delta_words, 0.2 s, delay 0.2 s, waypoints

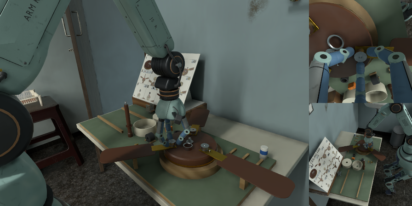R 30 341 555, -1 100 0, -94 0 34, 29, tips 0 -22 147, 19 11 147, -19 11 147. Base. Camera 1198, -3 35 94, 100 8 0

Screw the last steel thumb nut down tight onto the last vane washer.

R left 1 up 1 ccw 46 close 1t500500500i500500500m500500500 B500500500
